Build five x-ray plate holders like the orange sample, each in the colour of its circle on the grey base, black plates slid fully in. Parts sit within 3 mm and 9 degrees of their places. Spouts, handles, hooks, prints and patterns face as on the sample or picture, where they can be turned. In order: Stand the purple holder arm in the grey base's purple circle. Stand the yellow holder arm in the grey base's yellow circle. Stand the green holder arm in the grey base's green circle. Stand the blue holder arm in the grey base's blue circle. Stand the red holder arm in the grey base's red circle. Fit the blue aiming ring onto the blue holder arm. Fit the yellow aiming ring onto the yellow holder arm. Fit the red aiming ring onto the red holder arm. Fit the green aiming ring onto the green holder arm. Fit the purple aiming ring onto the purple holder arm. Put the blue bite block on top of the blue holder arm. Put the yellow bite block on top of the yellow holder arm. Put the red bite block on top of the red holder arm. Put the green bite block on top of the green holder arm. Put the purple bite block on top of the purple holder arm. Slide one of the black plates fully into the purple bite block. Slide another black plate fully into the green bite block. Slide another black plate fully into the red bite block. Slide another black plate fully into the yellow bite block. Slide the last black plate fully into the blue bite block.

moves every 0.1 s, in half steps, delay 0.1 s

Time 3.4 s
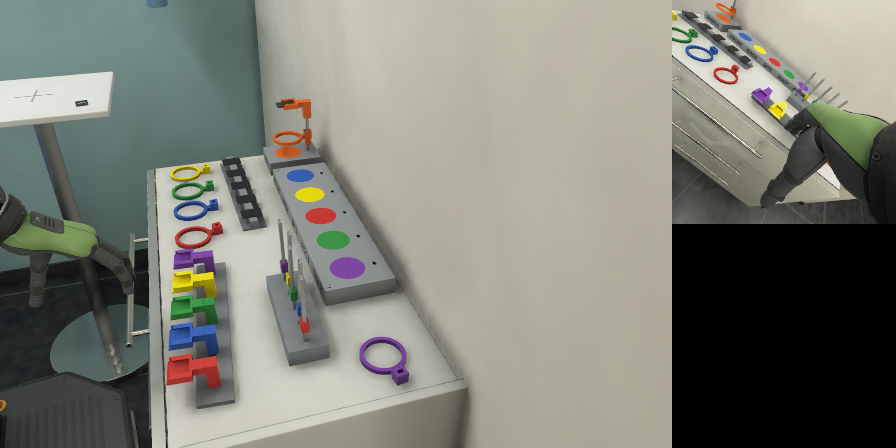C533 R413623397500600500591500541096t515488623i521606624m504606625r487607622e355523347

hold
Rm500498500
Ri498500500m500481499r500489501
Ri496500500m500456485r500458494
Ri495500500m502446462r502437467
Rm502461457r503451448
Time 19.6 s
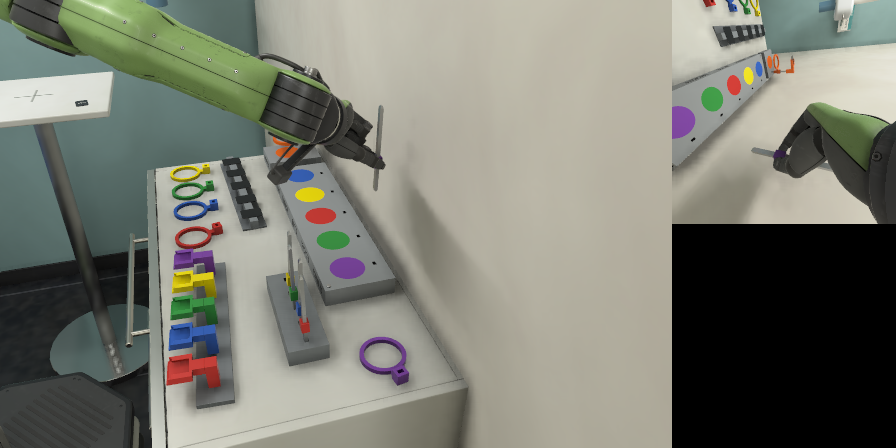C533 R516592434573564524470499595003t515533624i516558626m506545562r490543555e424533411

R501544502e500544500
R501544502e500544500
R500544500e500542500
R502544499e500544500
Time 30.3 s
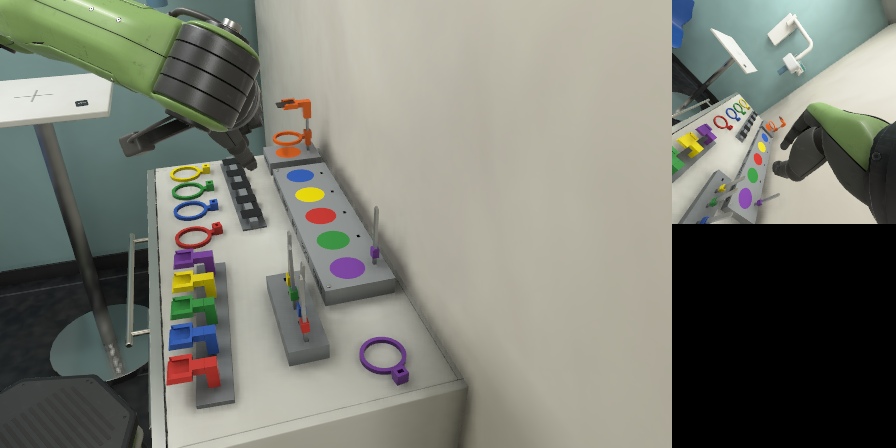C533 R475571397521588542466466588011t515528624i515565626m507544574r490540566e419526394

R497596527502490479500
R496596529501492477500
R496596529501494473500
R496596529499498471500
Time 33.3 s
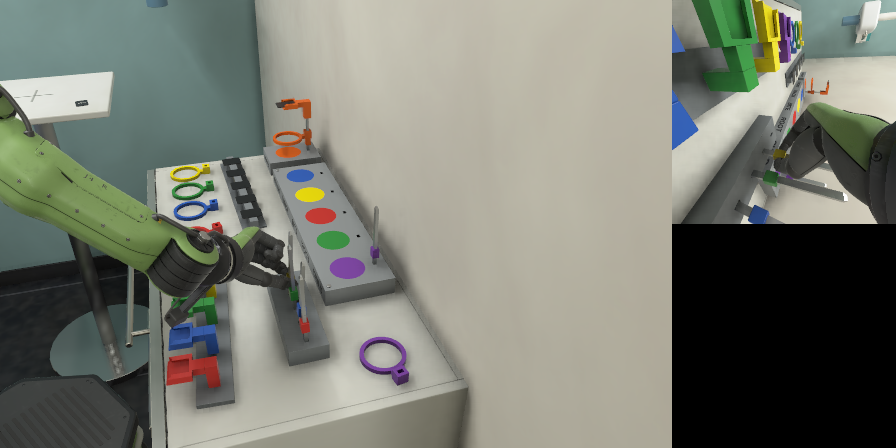C533 R483633417576562521473500596002t515534624i516558625m507544572r490540563e401554386

Rm500500497
R500498500m500500497r500500497
R500488500e500490500
R500474500m500500497r500501497e500476500
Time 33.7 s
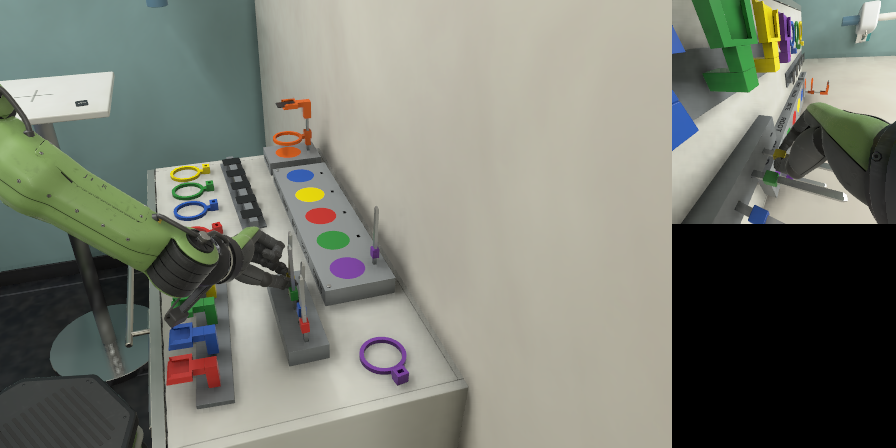C533 R483633417576562521473500596002t515533624i516558625m507544568r490540560e401554386

R498462501e500464500
R497464502m500500497e500466500
R498476501m500500497r500501499e500478500
hold
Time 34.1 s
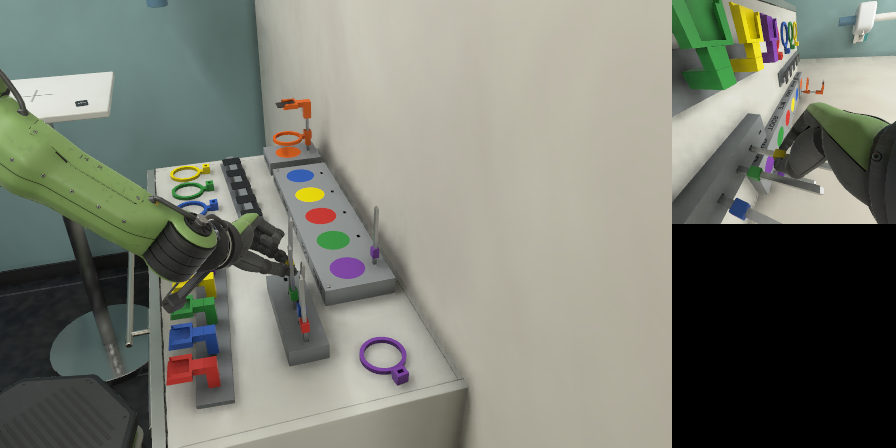C533 R483626417576562521473500596002t515533624i516558625m507544565r490541557e401547386

R500500500
Rm500501499r500501499
hold
hold
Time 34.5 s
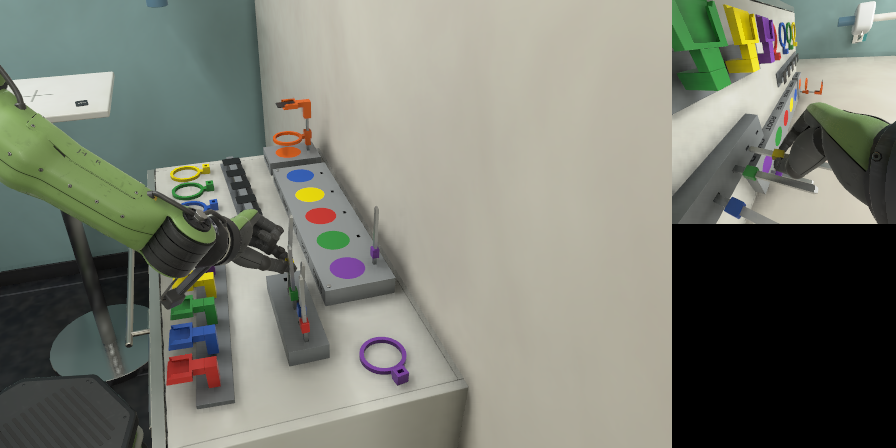C533 R483626417576562521473500596003t515533624i516558625m507545563r490542556e401546385

R502484499502496503500
R503470498503492505500
R505464497503490508500
R503466498503492508500
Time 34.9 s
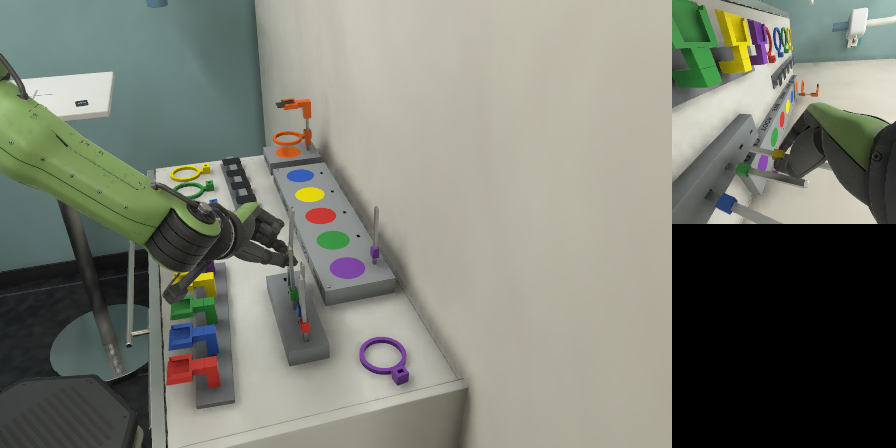C533 R483622417573563525469498595003t515533624i516558625m507545563r490543556e402544386

R503478500
R500492500501498502500
hold
hold
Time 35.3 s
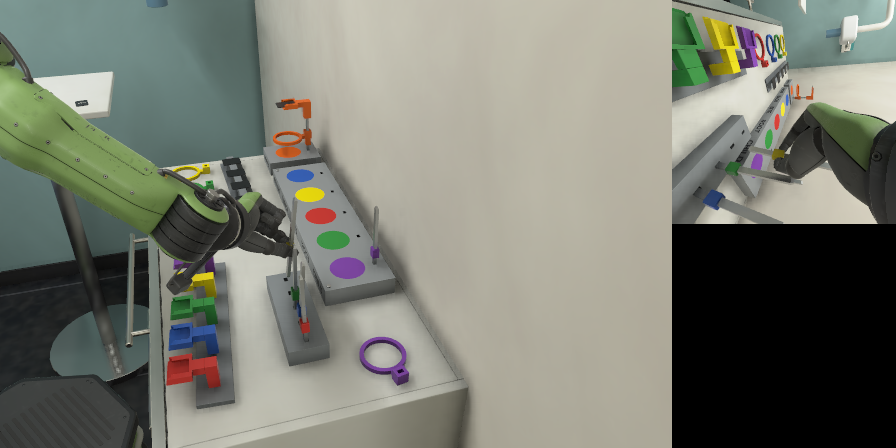C533 R483618417570565528466496594003t515533624i516558625m507545563r490543556e404541386

B500500501
B500500509
B500500524
R501498504 B500500541
B500500555
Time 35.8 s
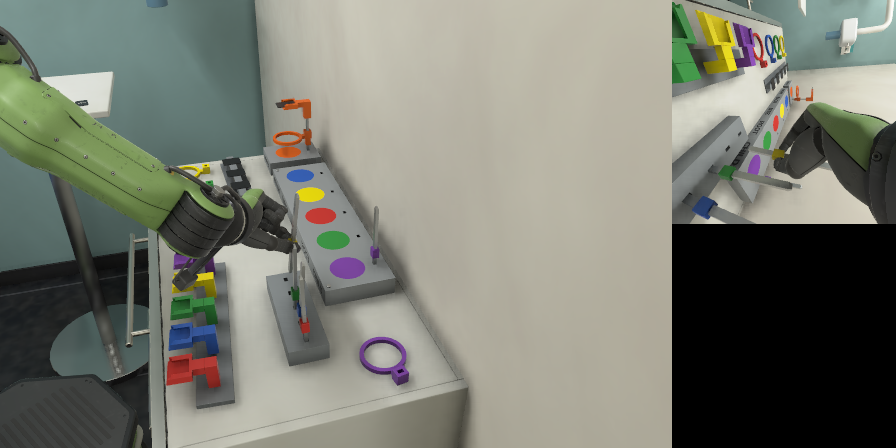C533 R485618424569565532462496592003t515533624i516558625m507545563r490543556e409541392

R500500507 B500500564
B500500568
B500500566
B500500560
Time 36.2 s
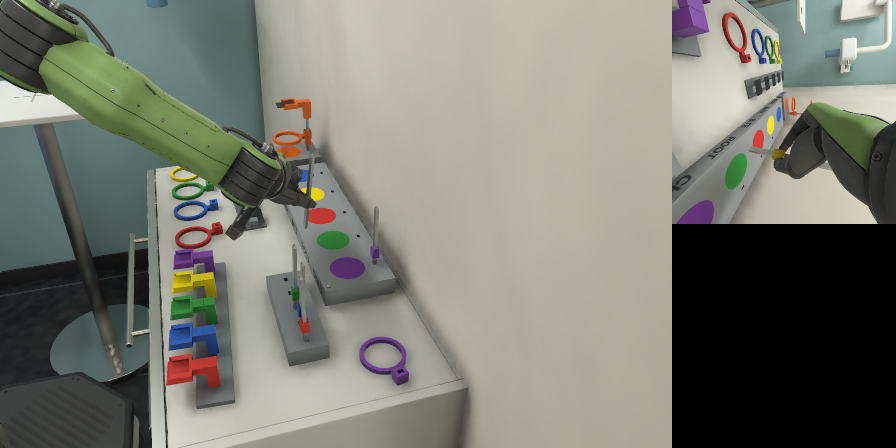C533 R488618461561565544445496583003t515533624i516558625m507545563r490543556e420541414

B500500550
B500500537
R500498497 B500500520
hold
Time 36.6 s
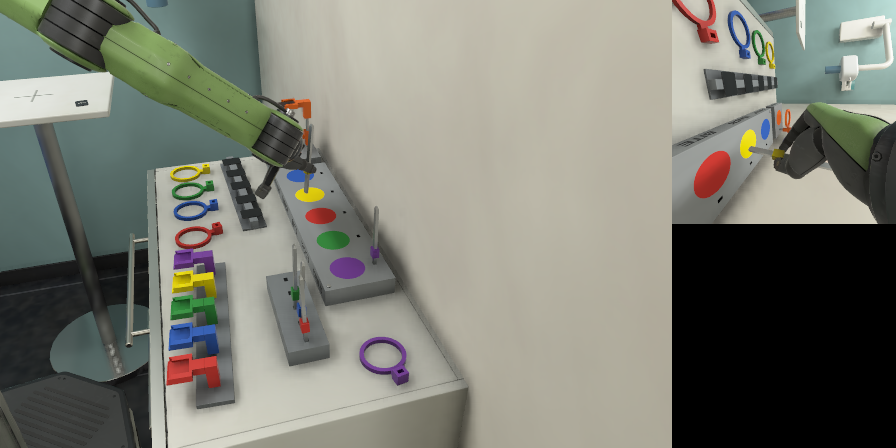C533 R487618484555565552434496575003t515533624i516558625m507545563r490543556e424541426

R501500494
hold
hold
hold
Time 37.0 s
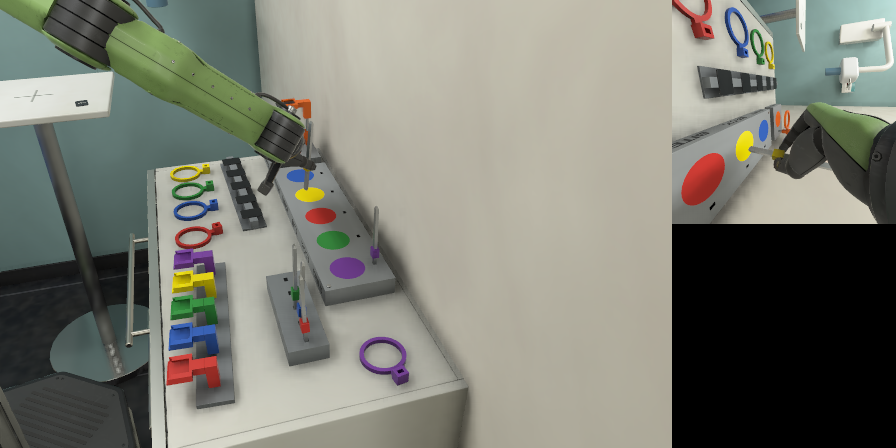C533 R487618485555565552434496575003t515533624i516558625m507545563r490543556e425541427

R505502511499506498500
R513506518495512496500
R518508526494518495500
R523510533495522493500
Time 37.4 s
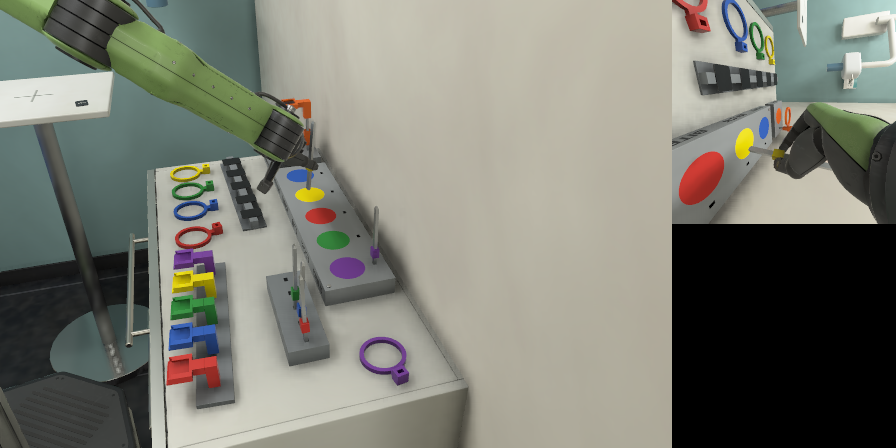C533 R488619487558565549437498578003t515533624i516558625m507545563r490543556e425541427

R525510536497526492500
R524510534497528492500
R522512531500530493500
R519516523504530495500
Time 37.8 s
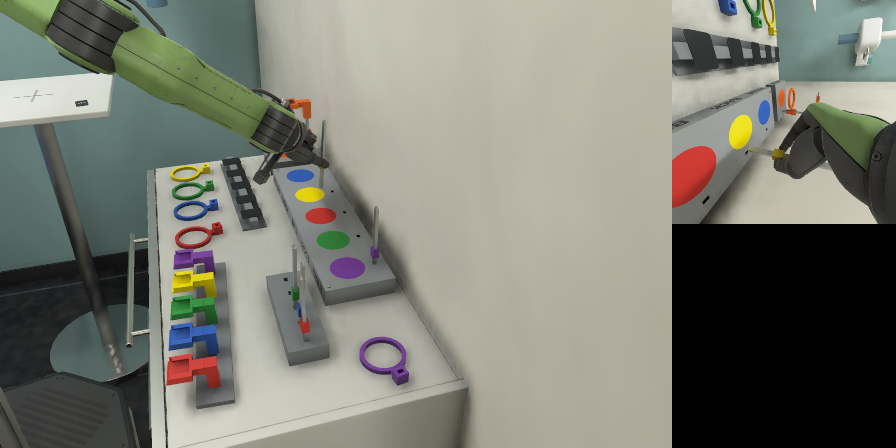C533 R494621494569563535452503588003t515533624i516558625m507545563r490543556e424543429

R513518515506524498500
R507516510506516498500
R503510505
hold
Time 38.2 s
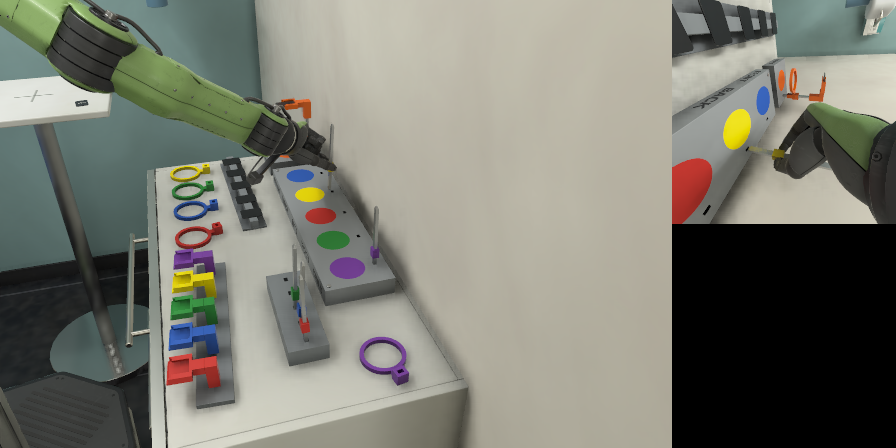C533 R497625497576561524469501595003t515533624i516558625m507545563r490543556e421551430

R499500498500500500500
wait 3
R500500500
R500502500
R501504502500502497500
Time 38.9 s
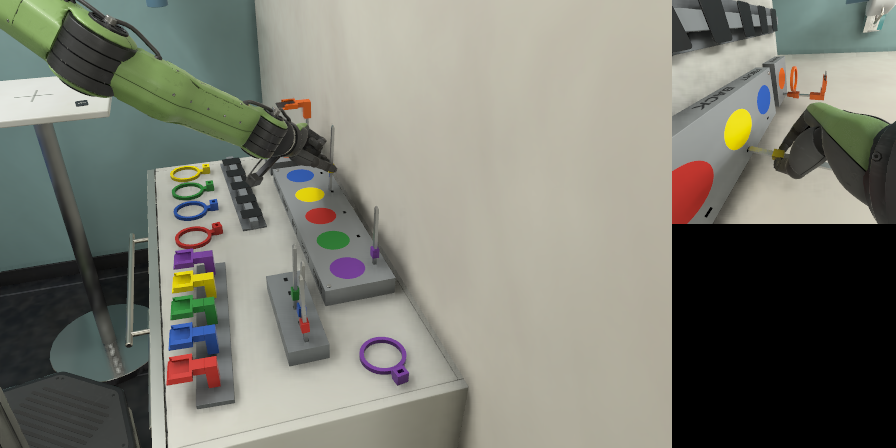C533 R497625497576560524470501595003t515533624i516558625m507545563r490543556e421551430

R504506502502502496500
R502506503
R498506501
R499506498500500497500
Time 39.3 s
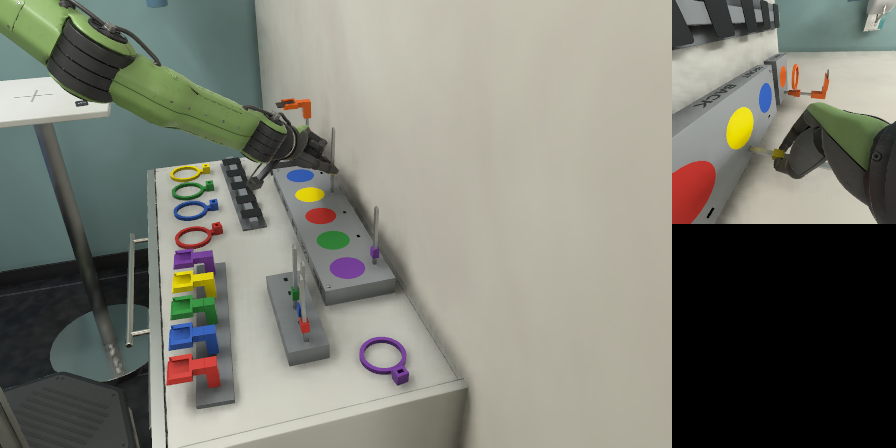C533 R498626497577559524471500596003t515533624i516558625m507545563r490543556e420553431

hold
hold
hold
hold
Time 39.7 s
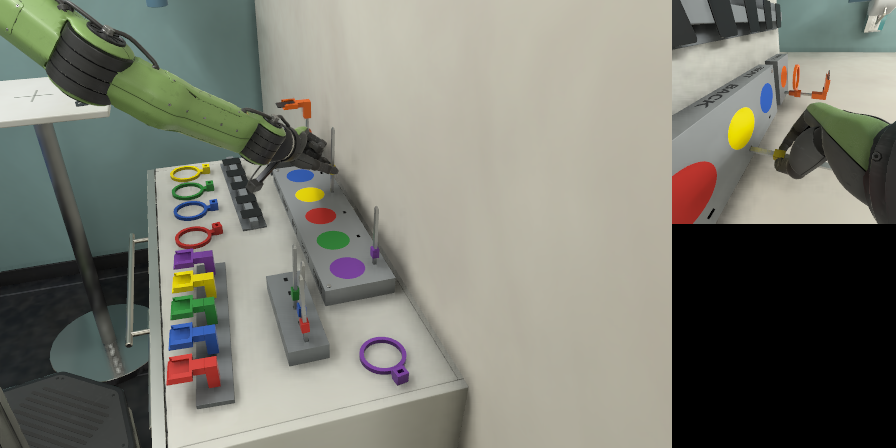C533 R498626497578558524470500596003t514534624i516558625m507545563r490543556e420554431

hold
R499500498498500501500
R499498498t503508498
R500496500500500503500
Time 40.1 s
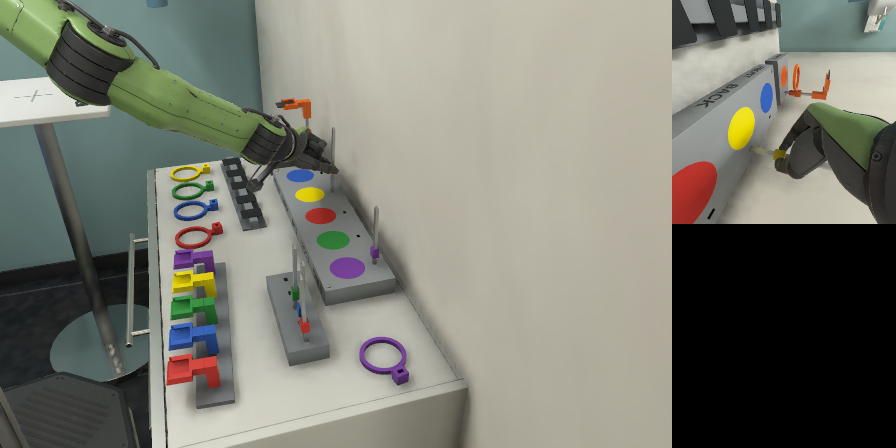C533 R498626497578558524471501596003t514534624i516558625m507545563r490543556e420554431

R500492500500500503500
R499492498498498501500
R496494498498498501500
R497496500
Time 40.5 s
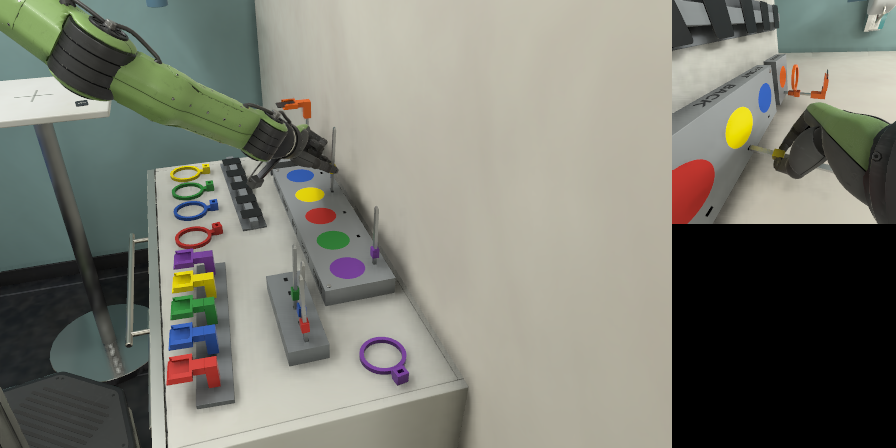C533 R498625497577559524470501595003t515533624i516558625m507545563r490543556e421552431

hold
hold
hold
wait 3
R501500502
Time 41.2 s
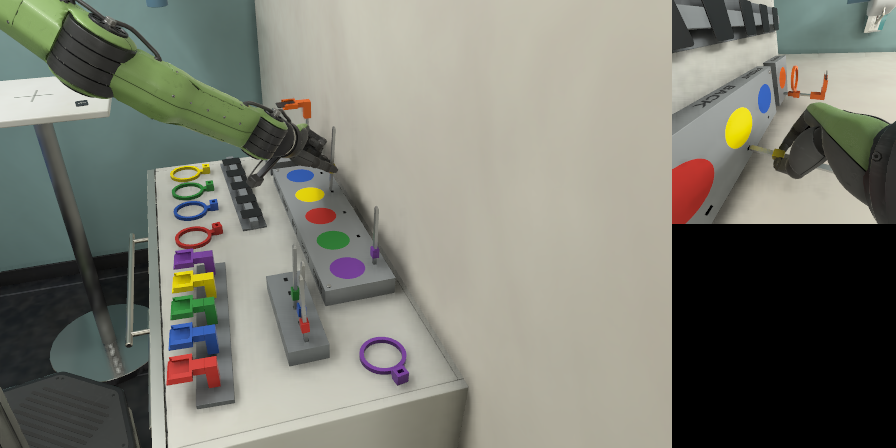C533 R498625497577560524470501595003t515533624i516558625m507545563r490543556e421551430

R502502503500500497500
R502502503
R502504503500502497500
R502504503502502496500
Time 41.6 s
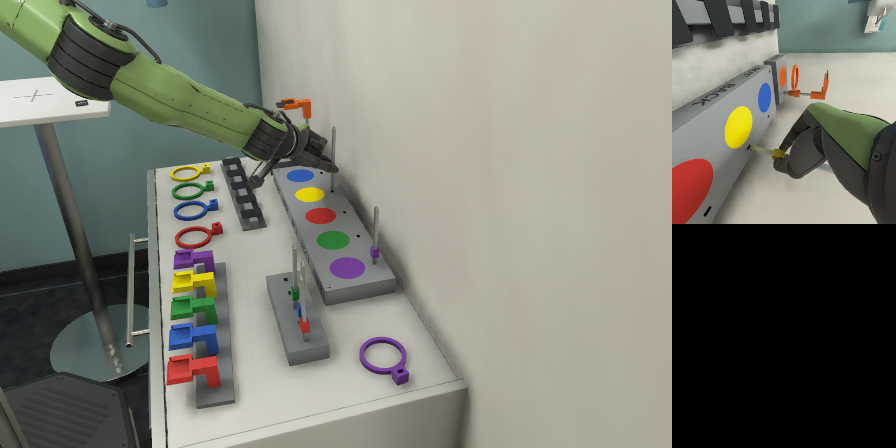C533 R498625497578558524470501595003t515533624i516558625m507545563r490543556e421552431

R500506503
R498506501
R498504501
R498504501
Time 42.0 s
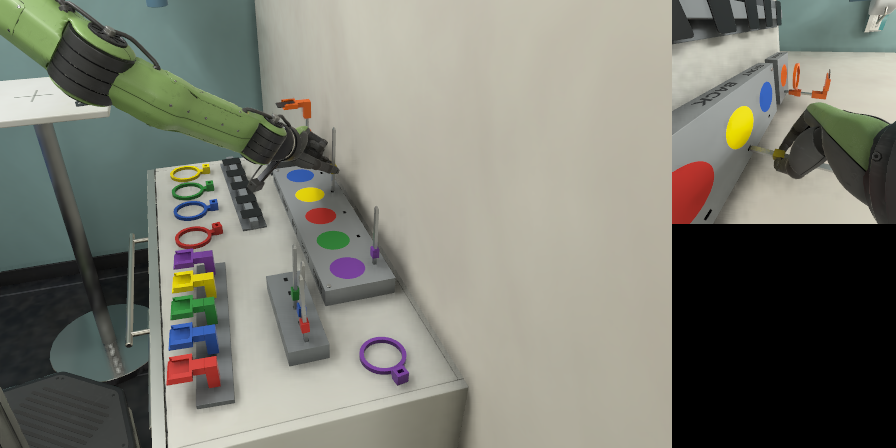C533 R498626498579557524471501596003t515534624i516558625m507545563r490543556e420555432

R500504500500500500500
hold
hold
hold
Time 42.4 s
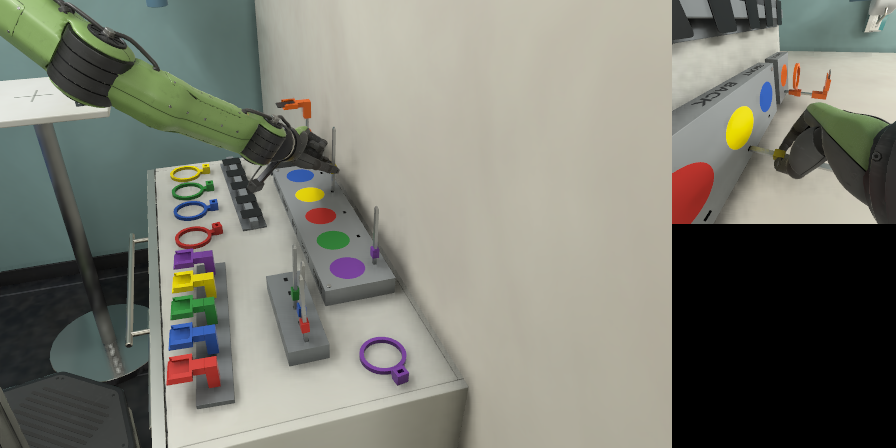C533 R498626498579556524471501596003t514534624i516558625m507545563r490543556e420555432

R499502498
R499498498
R499494498500498503500
R500492497
R500492497498498501500
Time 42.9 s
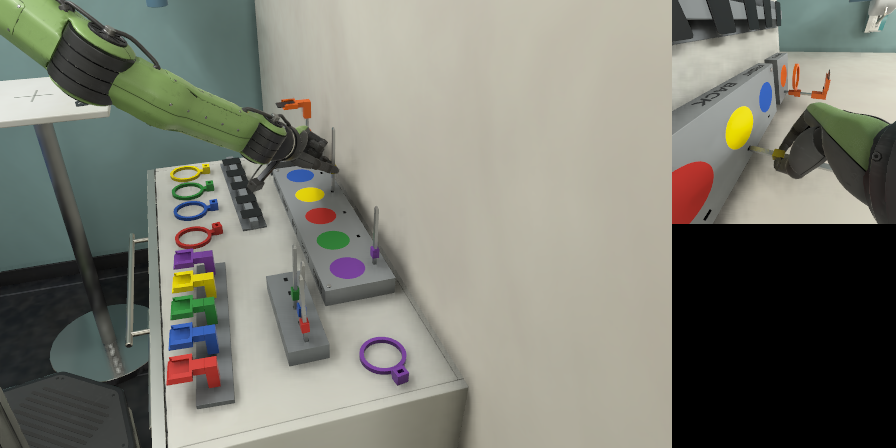C533 R498626498578557524470500595003t515533624i516558625m507545563r490543556e420554431

R498494497498500501500
R498498497498500501500
hold
hold
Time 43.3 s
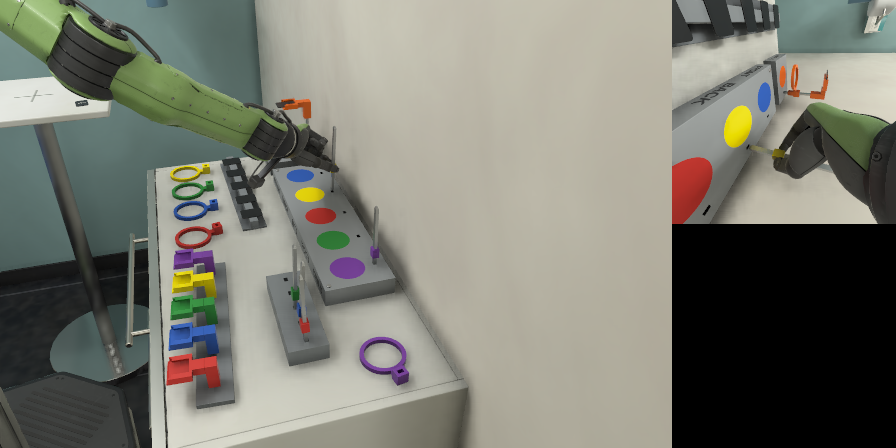C533 R498625497578558524470501595003t515533624i516558625m507545563r490543556e421552431

hold
hold
R498498501
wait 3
R500500500
R500502500
R498504501502500499500
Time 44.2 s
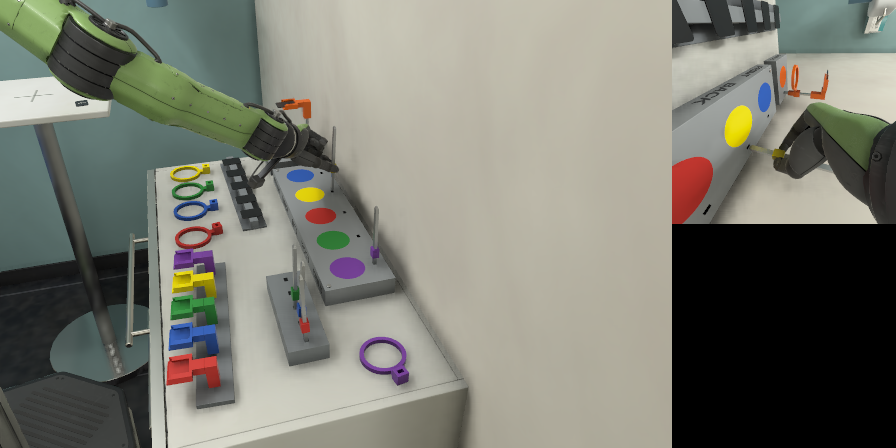C533 R498625497578558524470501595003t515533624i516558625m507545563r490543556e421552431

R500504503502502499500
R501506502502502499500
R498506501500500497500
R498504501
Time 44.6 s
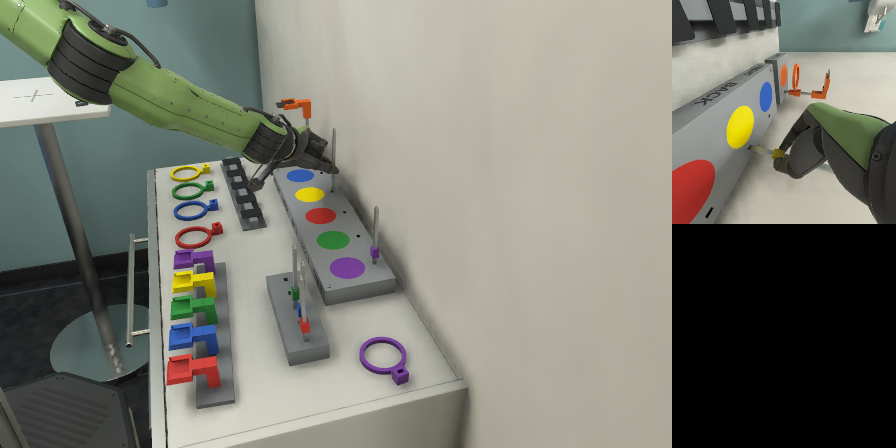C533 R498626497578557524470500596003t515533624i516558625m507545563r490543556e420554431

hold
hold
R498500501
hold
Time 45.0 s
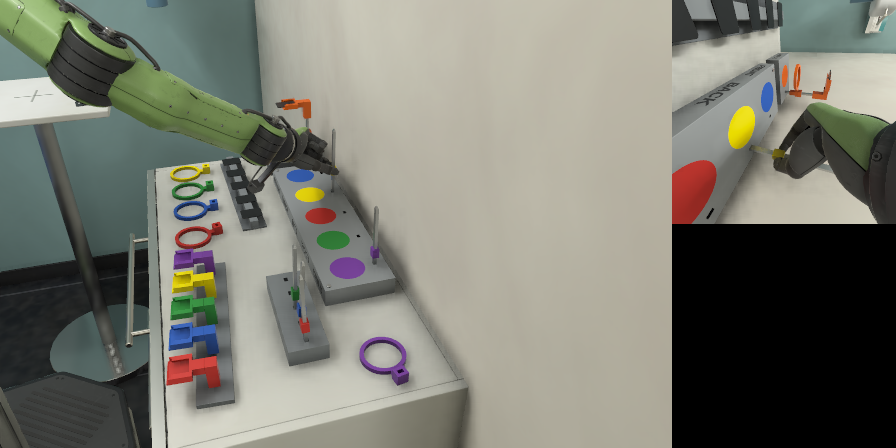C533 R498627498579557524470501595003t515533624i516558625m507545563r490543556e420555432

hold
R500500500
hold
hold
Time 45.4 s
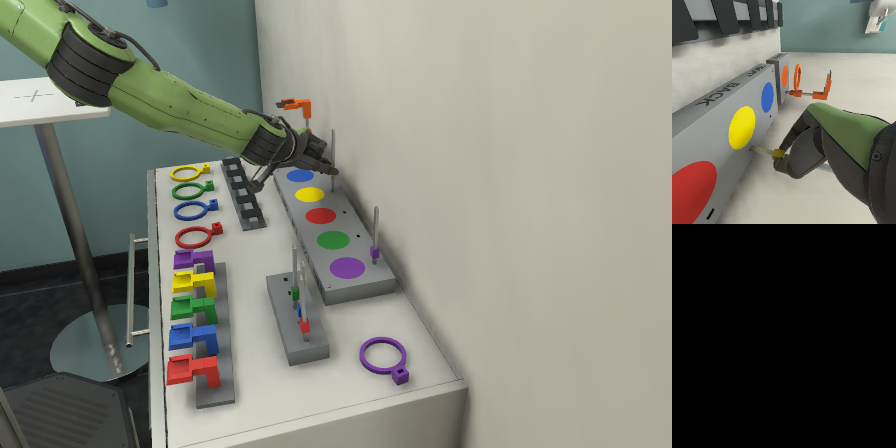C533 R498627498579557524470501595003t515533624i516558625m507545563r490543556e420555432

R500510500e500512500
R500524500e500526500
R500532500e500534500
R501528502e500528500
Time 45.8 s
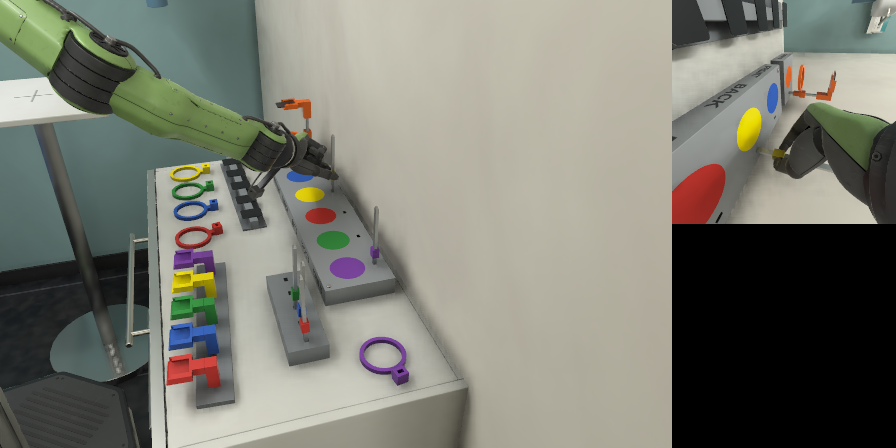C533 R498630497579557524470501595003t515533624i516558625m507545563r490543556e420557431

hold
hold
hold
hold
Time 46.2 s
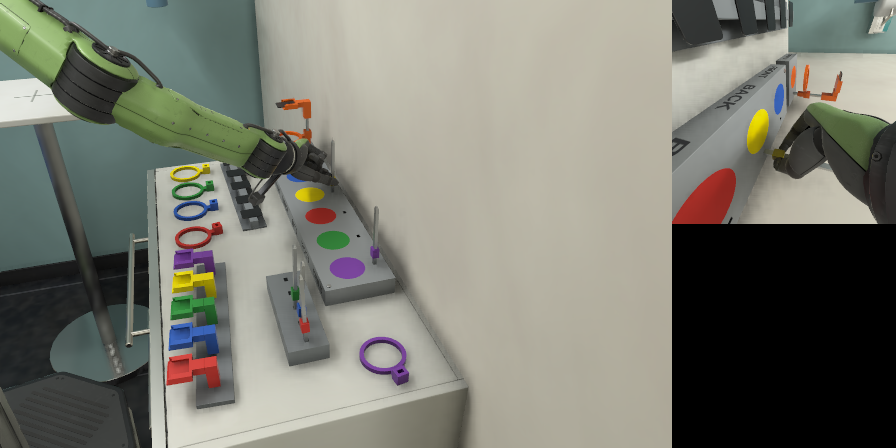C533 R498633498579557524470501595003t515533624i516558625m507545563r490543556e420561431

hold
Rt500507498i501493498
Rt500503499i500497499
R500500500t500499500i500501500
R499500498500498500500t500498500i500502500
R493496497500494500500t501497500i500503500
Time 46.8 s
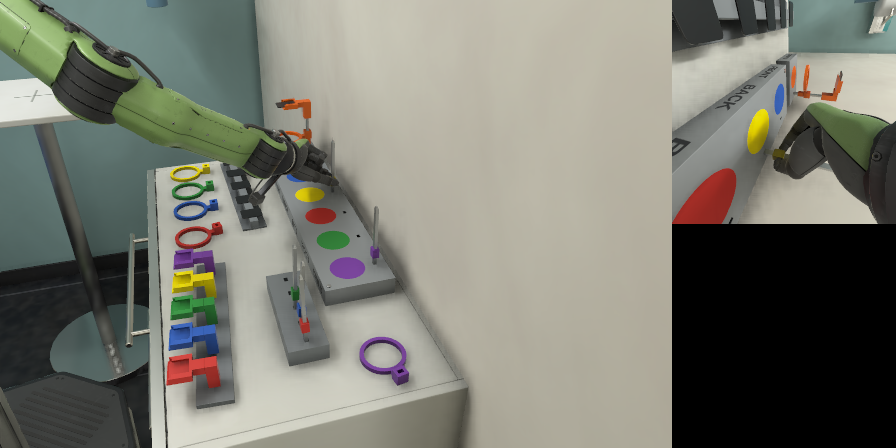C533 R498633498579557524470501595005t515532624i516559625m507545563r490543556e420561431

R487492495498488501500t500497500
R477486492494482502500t500498500i499503500m500500502r500499502
R469484487493476505500i499503500r500499505
R461486486496474512500m499499507r500499505
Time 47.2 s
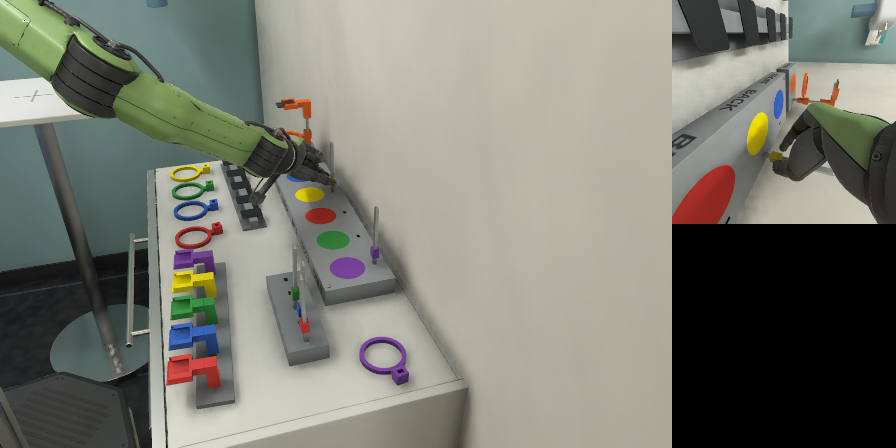C533 R495632497576558530462503592009t515529624i516562625m507545563r490542556e421557430

R454490483498476518500i500502500m499497506r500499506
R454490483502478523500m500499506r500499505
R457490484503482525500m500500505r500499504
R464492486503486522500
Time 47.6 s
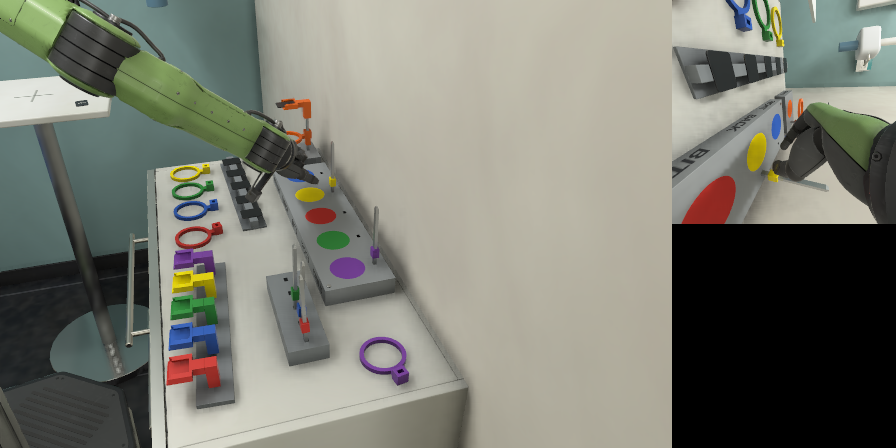C533 R486630494561567542445498584010t515529624i515565625m506543570r490541564e424549427

R472494488501490516500r500500501
R485496493501496509500
Rm500500501
hold
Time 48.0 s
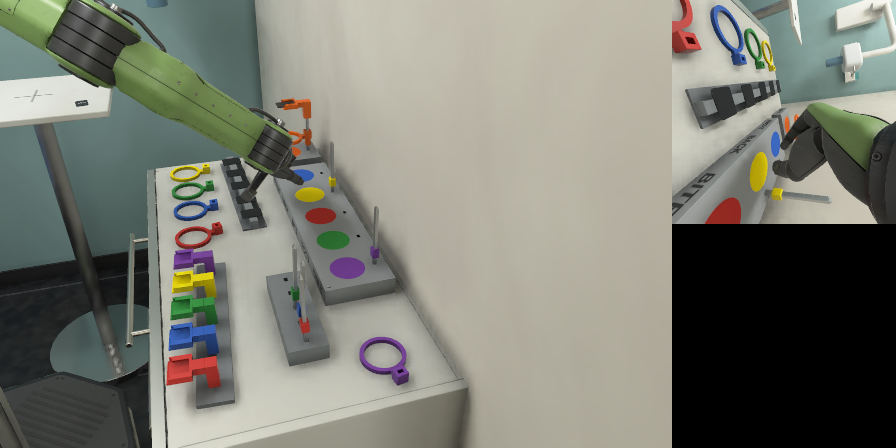C533 R480629492549573547440489579010t515529624i515565625m506543573r490540566e425547427

hold
B500500505
B500500518
R498498501 B500500533
R498498504 B500500537
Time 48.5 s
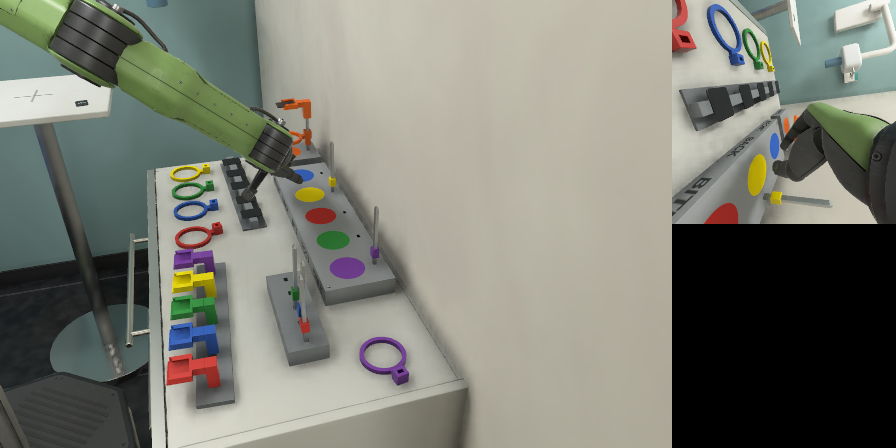C533 R479629495548573548439489578010t515529624i515565625m506543574r490540566e425547429

B500500527
B496500510
R501500494 B486500500
B474500498
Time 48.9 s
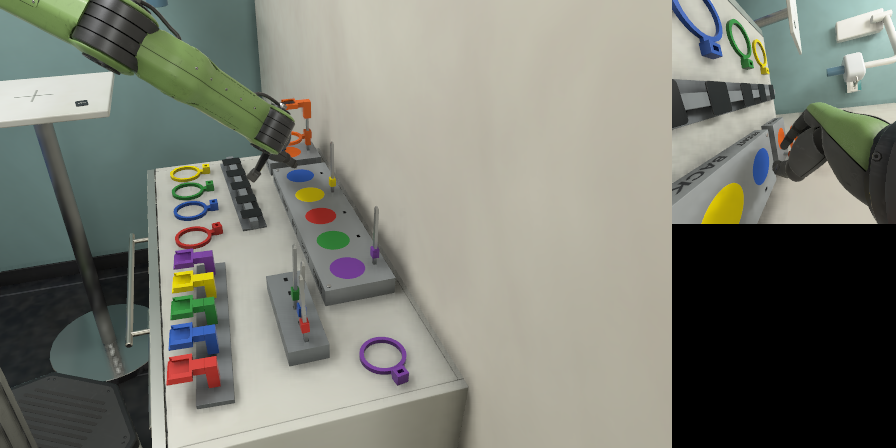C533 R475629509544573551433490573010t515529624i515565625m506543574r490540566e427546438

B471500499
B479500499
hold
hold
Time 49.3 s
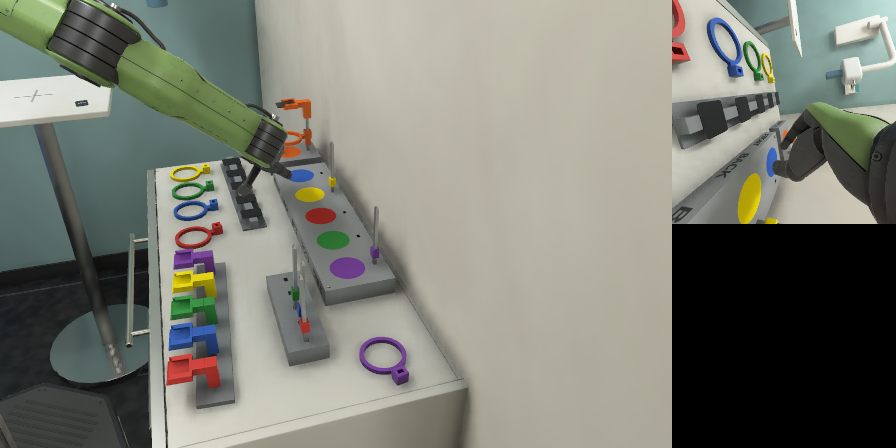C533 R473628495545573552433489573010t515529624i515565625m506543574r490540566e425547427

B500500500
B498500500
B496500500
B495500500
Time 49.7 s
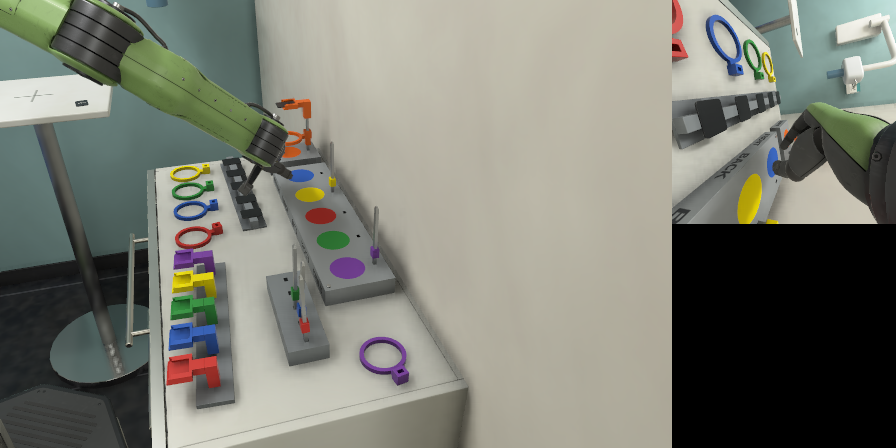C533 R473629498545573551433489574010t515529624i515565625m506543574r490540566e425546427

B494500500
B494500500
B493500500
B493500500
